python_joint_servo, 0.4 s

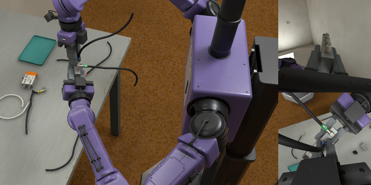R joints 125 17 73 79 -18 -101 -76, 503 4 1153, -4 17 -98, 27 95 16, 12. L joints 73 57 97 117 5 -15 -114, 506 5 1109, 31 -95 1, 92 30 26, 24. Torso joints 764. Camera 231 833 2049, 4 -63 -78, -99 -11 4
right.servo_j([2.173, 0.290, 1.277, 1.376, -0.320, -1.764, -1.327])
right.gripper.move(0.012)
left.servo_j([1.274, 0.996, 1.690, 2.034, 0.082, -0.263, -1.990])
left.gripper.move(0.024)
torso.move(0.764)

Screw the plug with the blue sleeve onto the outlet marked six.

right.servo_j([2.333, 0.432, 1.117, 1.630, -0.410, -1.330, -0.750])
right.gripper.move(0.000)
left.servo_j([1.274, 0.997, 1.692, 2.035, 0.084, -0.264, -1.989])
left.gripper.move(0.000)
